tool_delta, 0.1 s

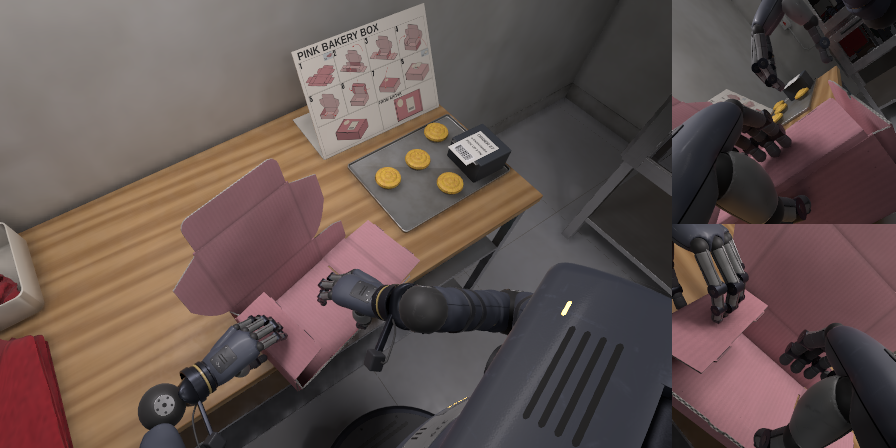R 11 781 295, -13 99 9, -82 -16 56, 67, tips 15 6 125, 21 88 125, 4 88 125, -13 89 122, -27 89 109. L -132 838 244, 43 81 41, -59 59 -55, 49, tips 15 -14 125, 21 -79 126, 5 -77 125, -13 -79 122, -27 -82 109. Base. Camera 1728, 0 84 54, 100 0 0

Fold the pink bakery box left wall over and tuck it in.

R495530455493501498501t500500500m500500500r500499500l499502499 L500500499499501500499t500499500i500500500m499500500r500500500l500500500 B500500500
